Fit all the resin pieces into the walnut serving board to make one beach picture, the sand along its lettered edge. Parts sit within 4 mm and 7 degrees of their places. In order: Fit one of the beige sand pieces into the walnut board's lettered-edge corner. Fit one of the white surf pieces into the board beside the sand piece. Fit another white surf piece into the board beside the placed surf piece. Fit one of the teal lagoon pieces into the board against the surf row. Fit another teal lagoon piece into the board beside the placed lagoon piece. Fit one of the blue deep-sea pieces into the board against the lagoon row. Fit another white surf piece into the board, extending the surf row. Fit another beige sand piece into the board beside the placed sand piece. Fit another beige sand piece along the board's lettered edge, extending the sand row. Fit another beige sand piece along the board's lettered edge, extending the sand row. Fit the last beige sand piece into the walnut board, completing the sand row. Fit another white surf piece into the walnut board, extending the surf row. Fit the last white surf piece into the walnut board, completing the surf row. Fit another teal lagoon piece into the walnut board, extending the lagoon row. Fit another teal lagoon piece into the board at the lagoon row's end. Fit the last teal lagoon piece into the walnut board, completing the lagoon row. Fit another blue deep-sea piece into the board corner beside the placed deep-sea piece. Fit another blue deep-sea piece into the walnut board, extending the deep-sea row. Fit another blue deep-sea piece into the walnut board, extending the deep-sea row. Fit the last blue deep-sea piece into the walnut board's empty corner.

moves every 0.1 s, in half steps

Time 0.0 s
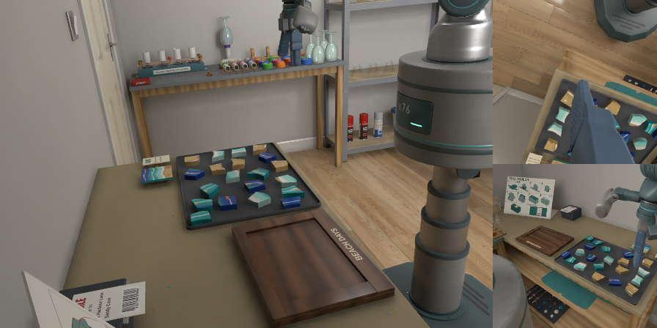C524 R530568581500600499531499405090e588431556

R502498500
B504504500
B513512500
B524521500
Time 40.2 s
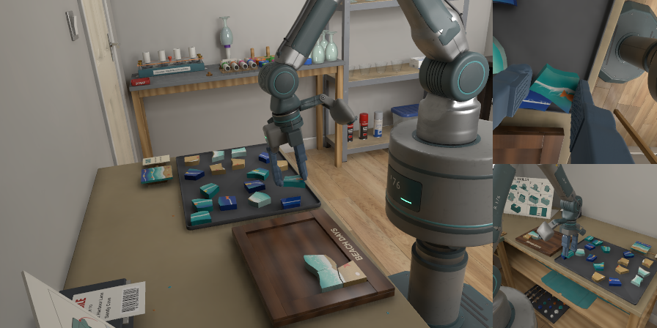C524 R523619479519598503597481514047e572486500

R498498359498556500500
R496498358496558501500
R493498356496558501500
R491498357497558503500
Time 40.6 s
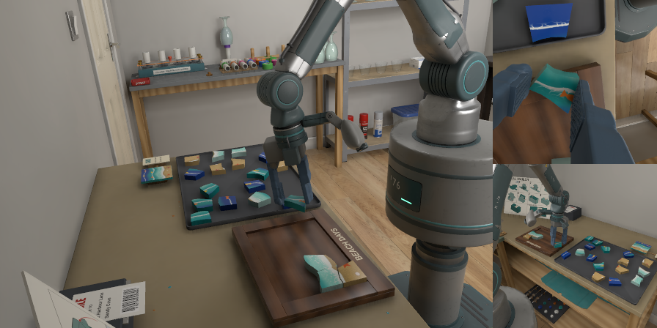C524 R523619449519598496595481474047e571490487

R488498357497558503500
R486498360496558501500
R485498362496558501500
R482500369498556502500
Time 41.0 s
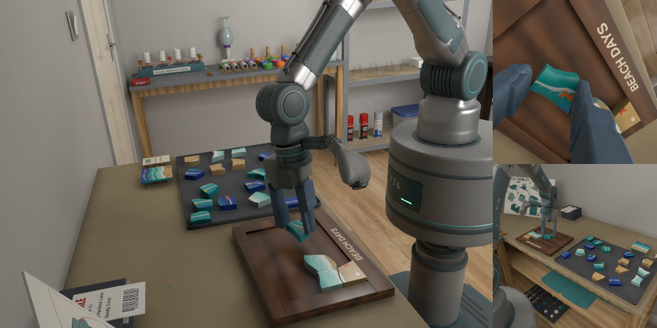C524 R520619419515598489575481437047e570498475

R482502381497550503500
R485506411496538501500
R490506445496524501500
R495504477498512500500
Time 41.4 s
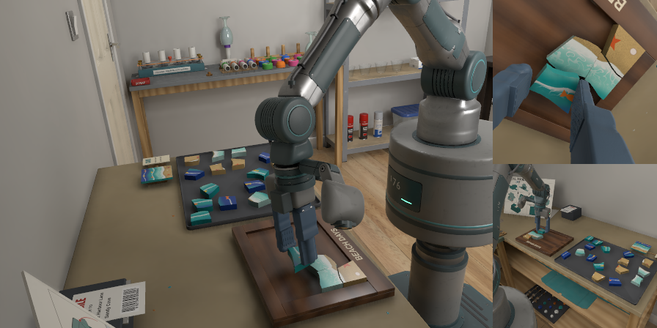C524 R517621400511598485555481419047e569506465

R499500494498504502500
hold
hold
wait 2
R501496504
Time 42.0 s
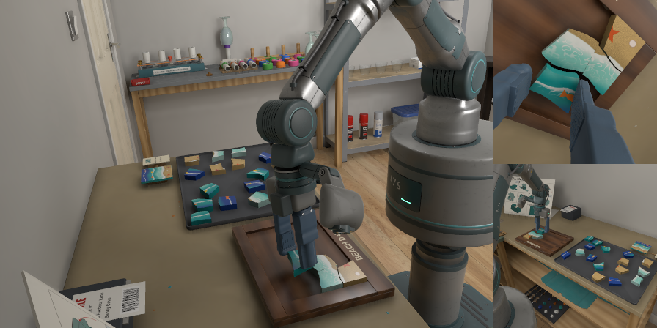C524 R517621398510598484554481418047e569506465

R501496506
hold
hold
hold
R500498502
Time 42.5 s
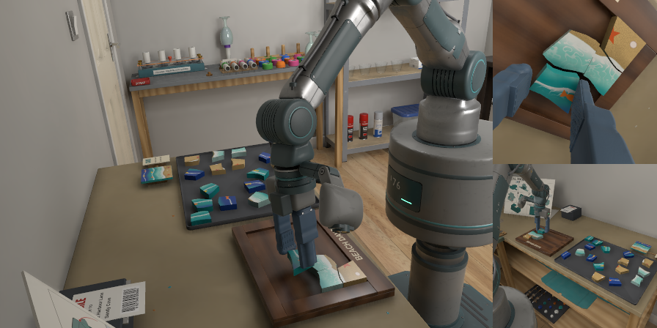C524 R517621399510598484554481418047e569506465

R498502500
R498506500
R500510500
R502508502
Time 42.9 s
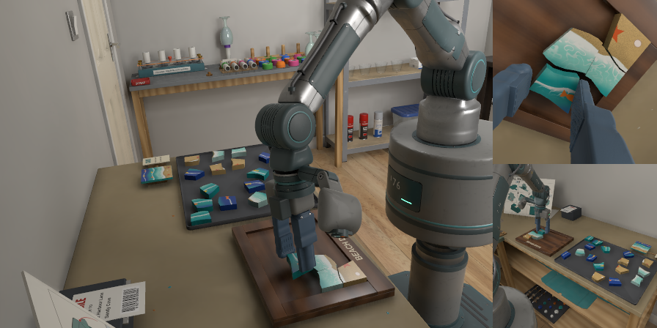C524 R516623399510598484554481418047e569507465

R502506502
R503506503
R500508502
R500508502
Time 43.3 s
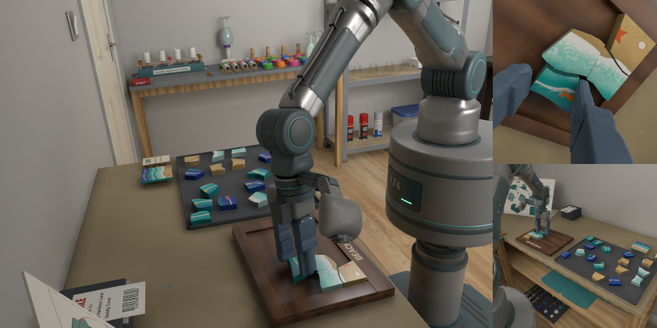C524 R516625399510598484554481418047e568508464

R500506502
R502502502
R502500502500500500510
R502498502500500498504
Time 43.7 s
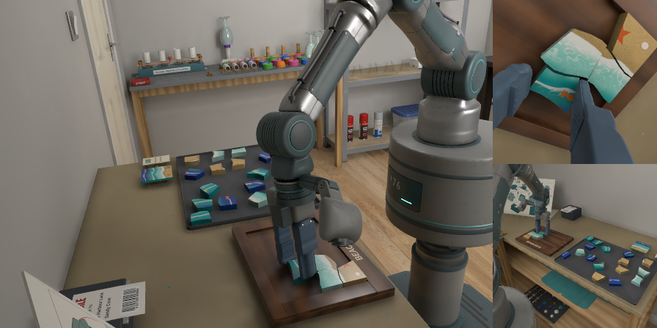C524 R517626398510598484554481418047e568509464

hold
hold
hold
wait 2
R500480502
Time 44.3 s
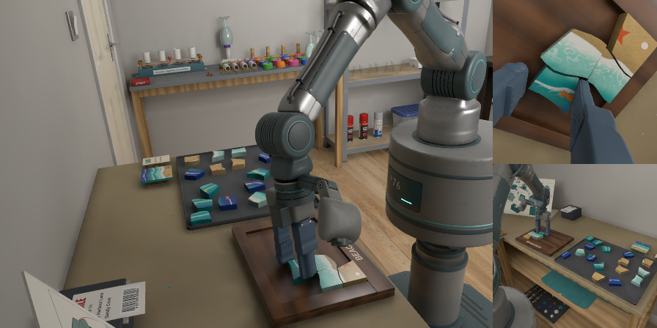C524 R517626398511598484553481418051e568509464

R499466504500500502497
R496466517500494502500
R491478535500484500500
R481488561500470498500
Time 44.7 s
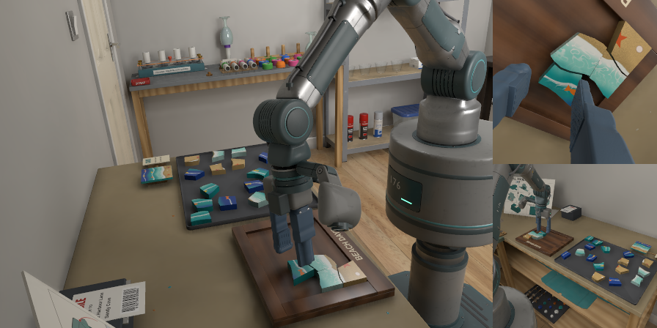C524 R515621402511598485558481421048e568506466

R470492586500458498500
R464496606502448498500
R459496613502444500500
R457498616502444500500
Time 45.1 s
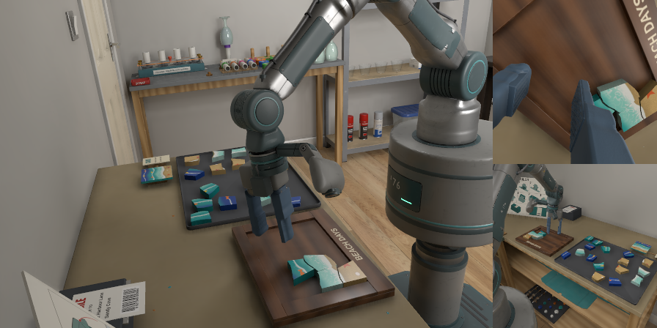C524 R508620422516598489582481446048e563504475

R456496618502444500500
R452496619502444500500
R450496619502444500500
R448498620502446498500
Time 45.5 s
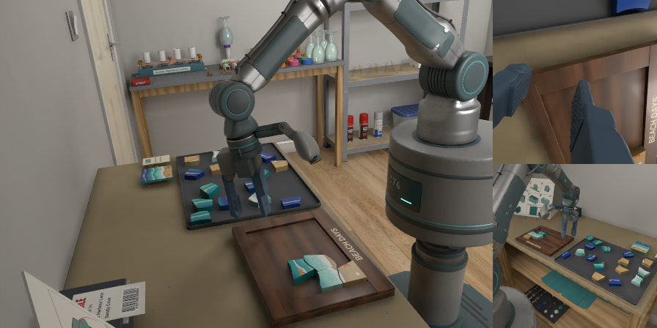C524 R497620446519598496597481483048e557504485

R446498618502446498500
R442498619502444500500
R440498619502444502500
R436496620502444502500
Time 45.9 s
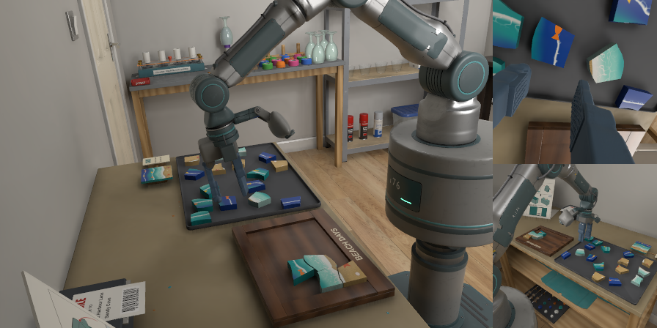C524 R485620471519598503595480523048e551507495

R436498618502444500500
R434500610502446500500
R440506601504452499500
R455512575502464502500
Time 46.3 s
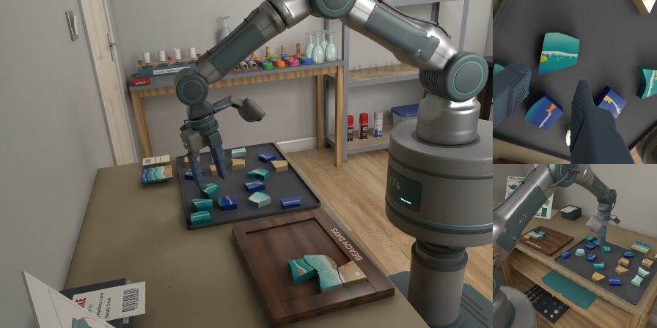C524 R471621495517598510579480558048e544514504

R471516547502476502500
R486510519
hold
hold
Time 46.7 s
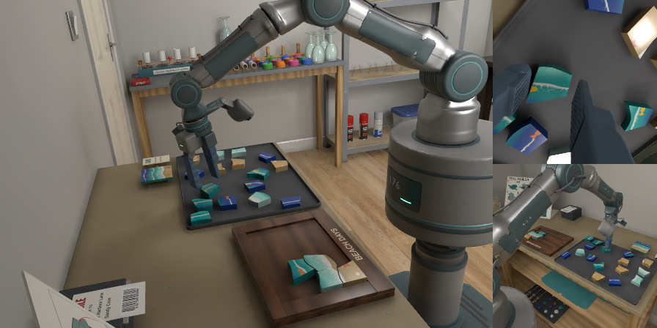C524 R467624501516598513573480566048e541517507

R502496500500500502500
hold
R502500500
R503512497498500498500
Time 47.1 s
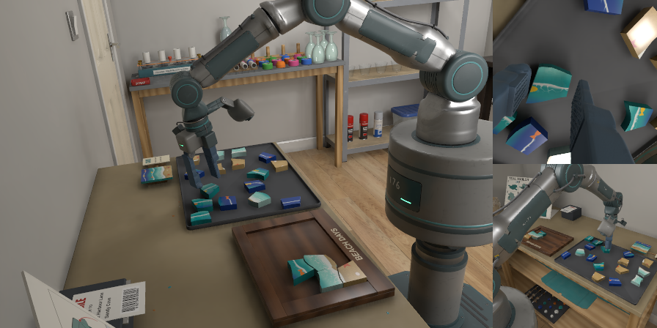C524 R467624501515598513573480566048e542516507

R503524497
R502524500498498498500
R502516500
hold
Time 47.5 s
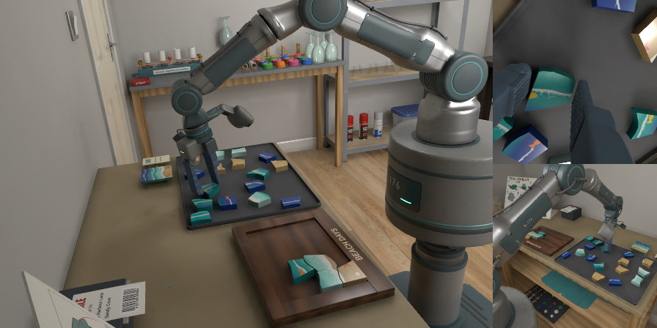C524 R467629501516598512572480567048e540519507

R504500499500500500492
hold
R502498500
R502498500500500502496
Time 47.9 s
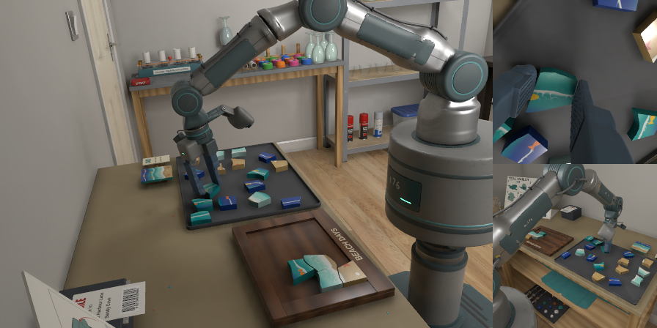C524 R467629501516598511572480567043e540519507

R502494500
R502476500
R503458497500502500500
R515452484500510500500
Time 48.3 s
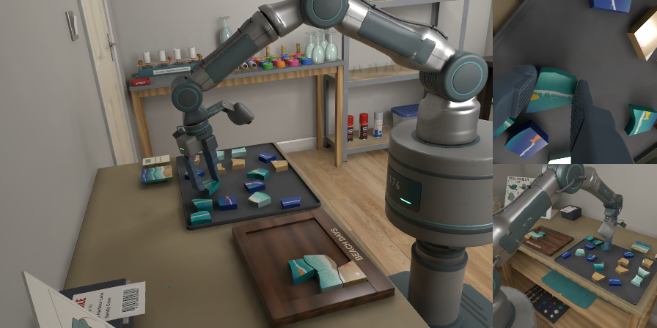C524 R467625501516598512572481566042e541517507

R527460465500524500500
R547472435500544500500
R566486406500562500500
R575494383500572500500
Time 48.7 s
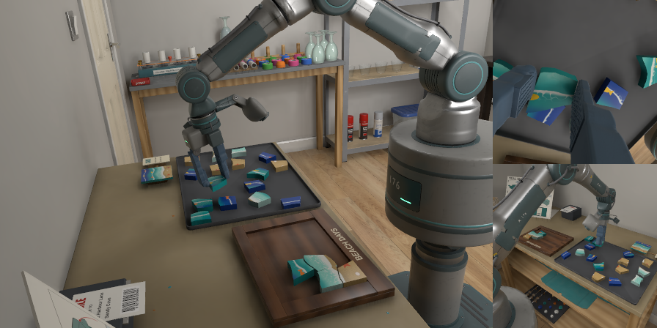C524 R476619488518598507589480542042e547510502

R575496375500578500500
R573498374498580500500
R569498375498582500500
R563498376496582501500
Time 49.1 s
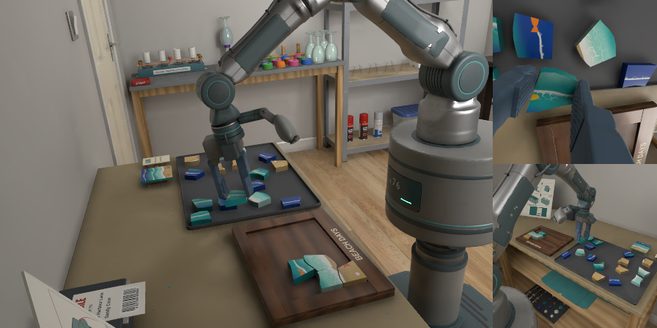C524 R491619462519598497597481486042e554504493

R557498377496580501500
R551498378498580500500
R548498381498582500500
R544498384497582503500
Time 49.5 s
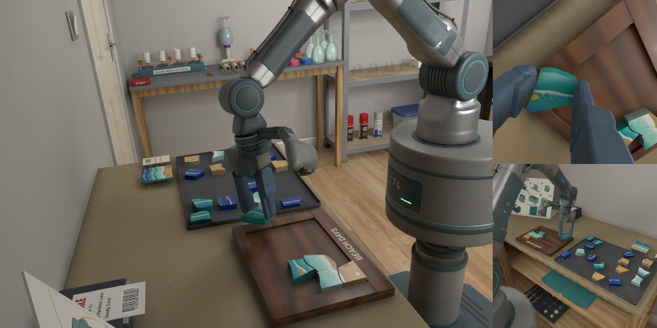C524 R503619436515598487572481433042e562501483

R541496389497580503500
R537498398498576500500
R532502409498570500500
R523504434496552501500
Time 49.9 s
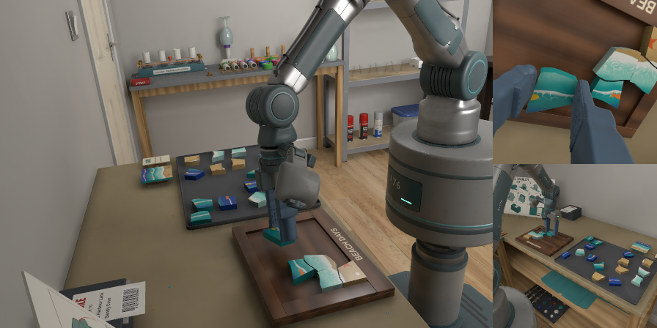C524 R511620415506598482526481405042e569500474

R514506460497534503500
R505502485498516500500
R503500495500506500500
hold
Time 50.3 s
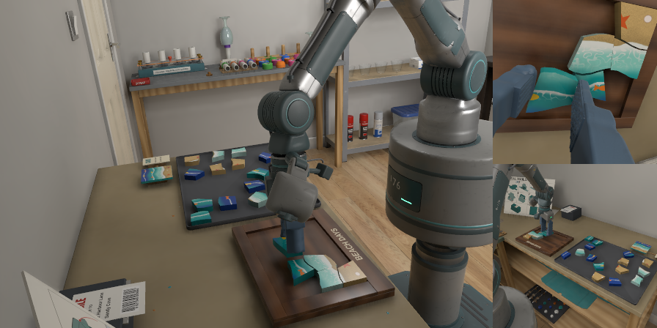C524 R513621409502598480510480402042e570500472

hold
hold
R501500504498502500500
R499506504498504502500
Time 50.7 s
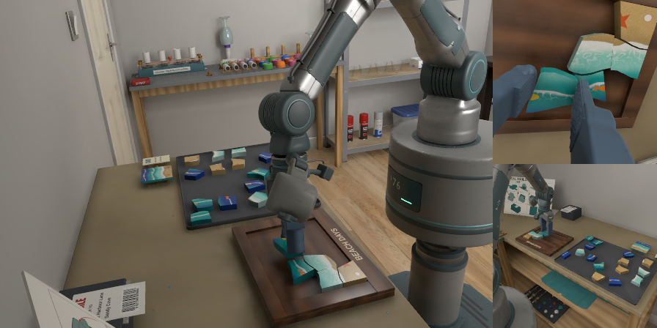C524 R513621409502598480509480403042e570500472

R499508504
R503508503
R502506502
R502506500
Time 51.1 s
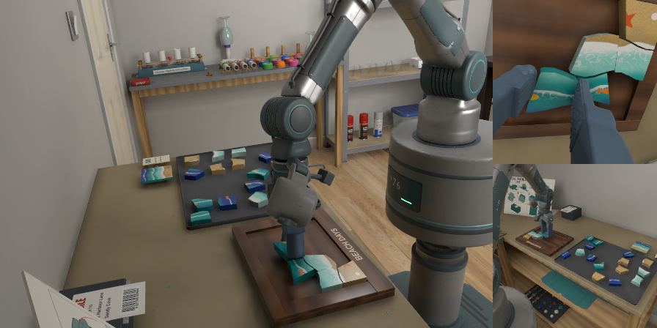C524 R513624409501598480509480402042e570501471

R502506500
R502506500
R500504502
R500500502498500500510
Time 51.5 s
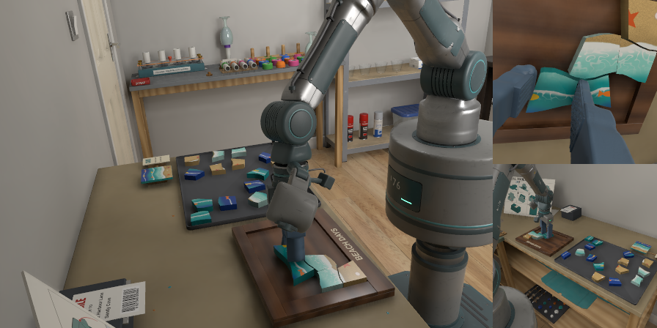C524 R512625409501598480509480402042e569502470

R500498502498500500503
R502498502500500500500
hold
hold
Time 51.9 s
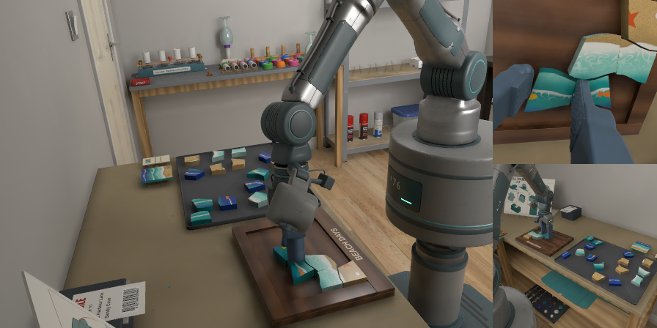C524 R513626409501598480509480402046e569502470

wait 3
R500484502
R501472504500498500503
R497470515500490500503
R494478528500480500503
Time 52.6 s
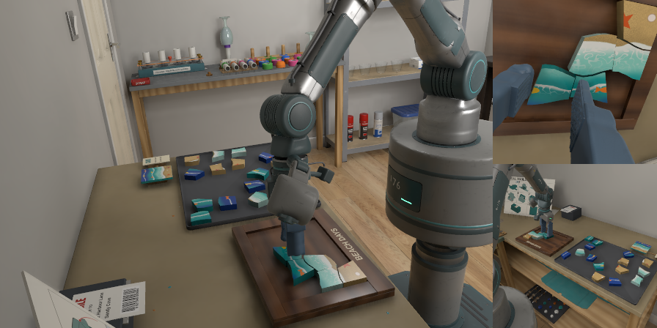C524 R512622409501598480512480403046e570500472

R487488552500462498500
R479492574500446498500
R473496594500436498500
R473496600502432500500
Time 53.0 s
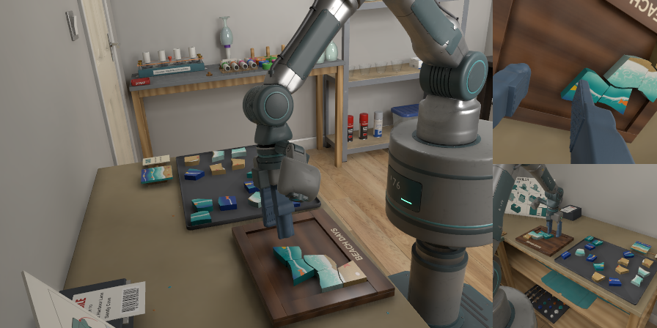C524 R508620423509598481545479413049e566499479

R469498605502430500500
R466498610502430500500
R463498614502430498500
R459496615502428498500
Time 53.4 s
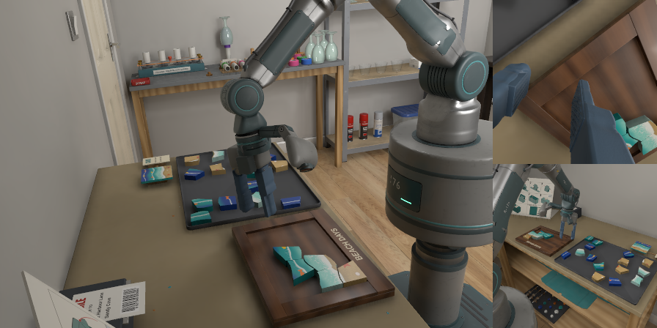C524 R501620446517598488582479446049e560500488

R456498616502428500500
R452498619502430500500
R448498620504430499500
R444498619504430499500
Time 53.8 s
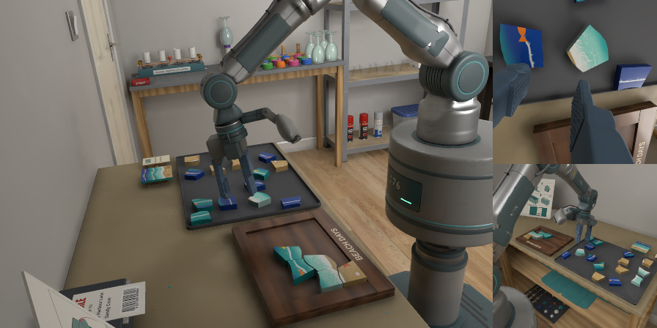C524 R490620471521598497598479494049e553504497

R438498618502430502500
R434496619502430502500
R429496618504428501500
R427498616504428499500
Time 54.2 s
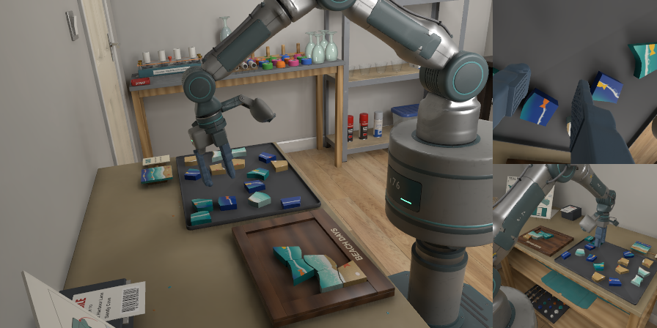C524 R476620495519598508588480544049e546510506

R422498613502430500500
R419498610502430502500
R420500601503432503500
R423506590503438503500
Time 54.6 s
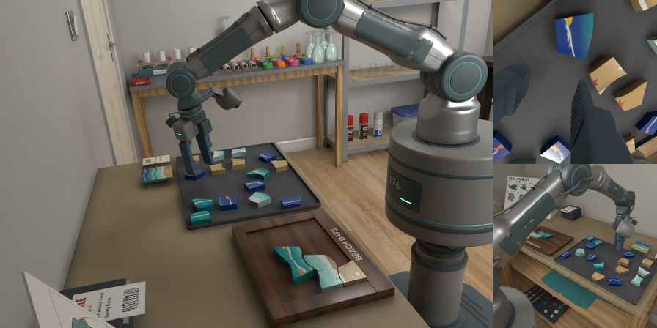C524 R459620518513598516555480581049e539519514

R441514566502454502500
R464518541502470502500
R483512516503486503500
hold
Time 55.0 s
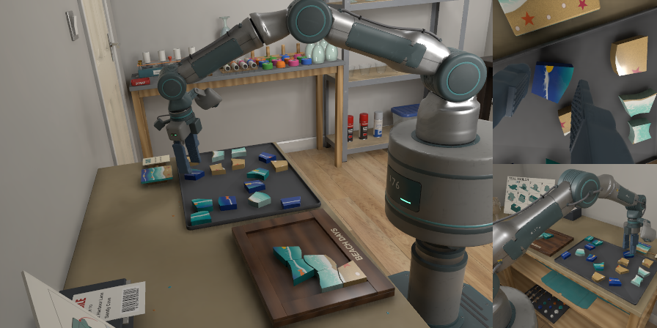C524 R450624529508598519534480592049e535527519

hold
hold
hold
hold
R503496497
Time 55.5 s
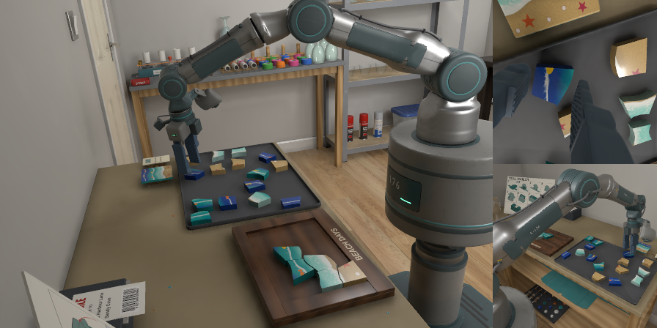C524 R450624529507598519534480592049e535527518

R503496495
hold
R503498497
hold
R504496499500498500500
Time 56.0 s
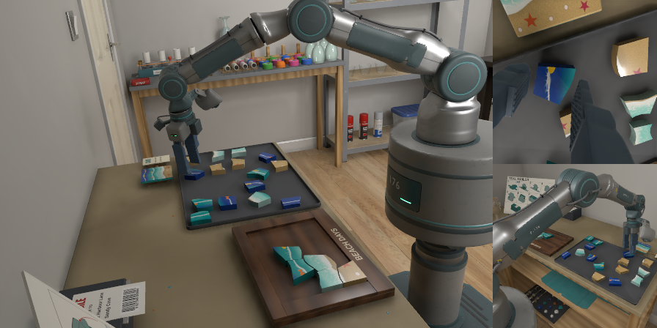C524 R450624528507598519534480592049e535526518

R504502499
R504516499498500498500
R504524499498500498500
R504520501
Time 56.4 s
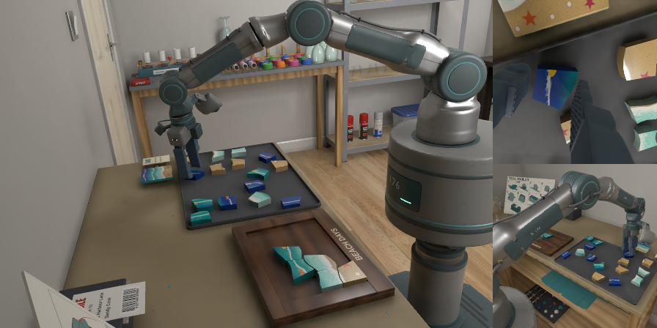C524 R450628528508598518533480592049e534528519

R504510499
R504504499500500500500
R502500500500500500490
R502498500
hold
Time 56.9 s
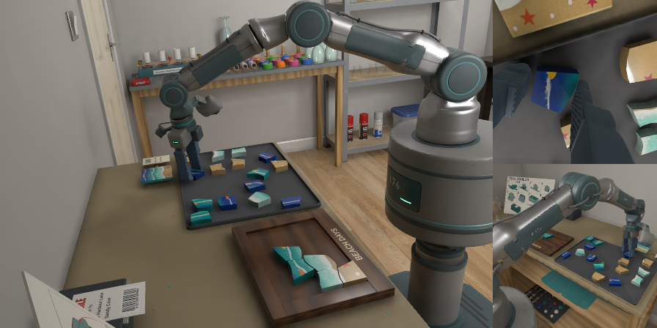C524 R450629528508598518533480592049e534529519

hold
hold
hold
hold
hold
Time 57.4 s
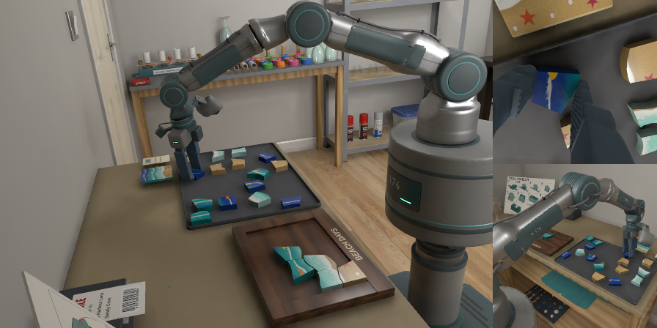C524 R451629528508598518533480592042e534529519

R502488500500500500495
R502470500
R507454492
R514450479500504500500
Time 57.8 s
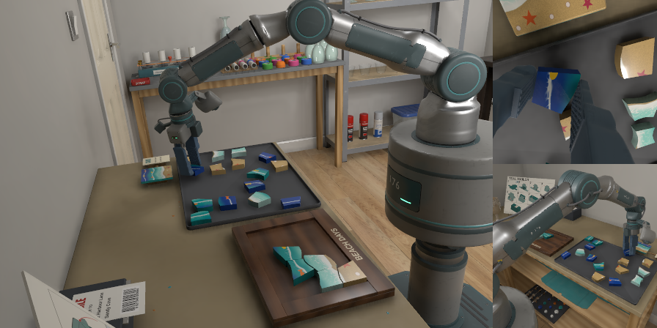C524 R451625528508598518533480592042e535527518

R525460454500510500500
R540476422500518500500
R553488396500524500500
R560494381500526500500
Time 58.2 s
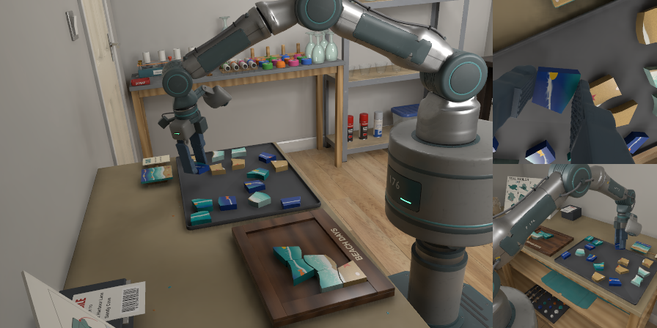C524 R458619513510598517544480588042e540518511

R561496376500526500500
R563496376500526500500
R563496376498528500500
R563498374498528500500
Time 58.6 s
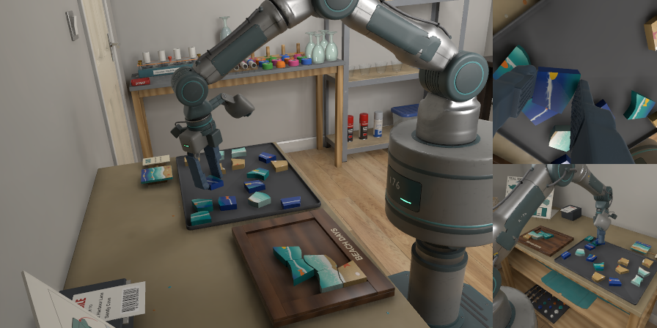C524 R471619487512598516561480577042e546512499

R562498372498528498500
R560498372498528498500
R558498373498528500500
R558498373498528500500
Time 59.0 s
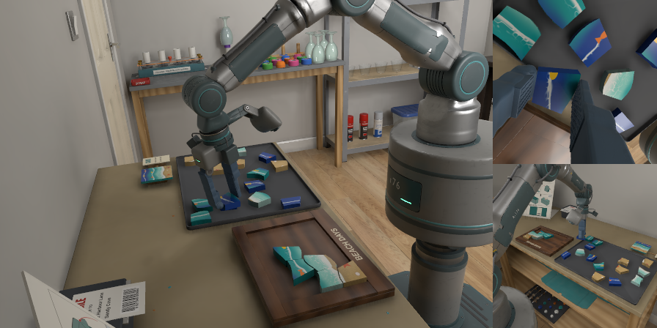C524 R484619460516598513575480563042e551511486

R558496373498528500500
R558496373498528500500
R558498373498526500500
R558498373498526498500
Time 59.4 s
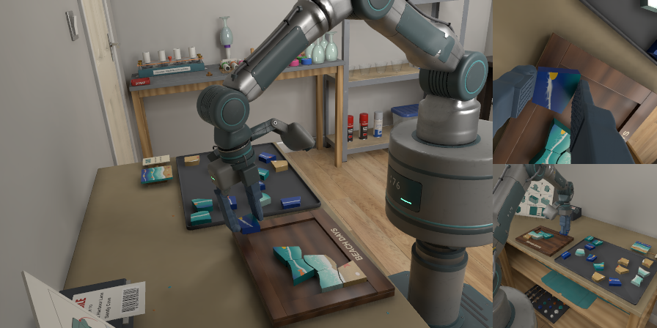C524 R496619433517598510586480546042e557513474

R555498376498528498500
R552500380498526500500
R545504396498522500500
R533506427498516500500
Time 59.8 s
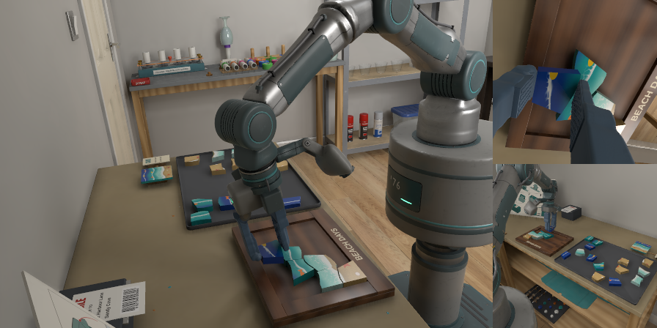C524 R508620408519598507593479529042e561519462

R518506459498510498500
R507502484
hold
hold
